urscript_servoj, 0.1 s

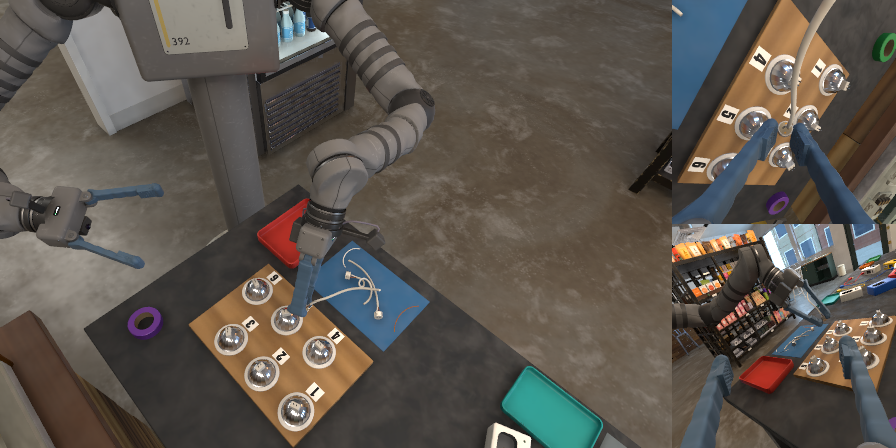R joints 20 54 -31 108 -57 51 -80, 497 -132 179, 24 97 -7, 94 -25 -25, 124. L joints 55 32 -52 94 82 -91 -46, 658 116 100, 42 -32 -85, 75 -42 52, 16. Camera 1002 81 756, -61 16 -78, 21 98 4
servoj([0.3467, 0.9502, -0.5451, 1.8822, -0.9936, 0.8969, -1.3887]) # right
rq_move(0) # right
servoj([0.9598, 0.5559, -0.9026, 1.6412, 1.4342, -1.5938, -0.8019]) # left
rq_move(223) # left

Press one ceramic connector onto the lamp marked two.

servoj([1.0872, 0.3568, -1.1203, 1.5628, 1.2143, -1.7908, -0.8844]) # left
rq_move(238) # left
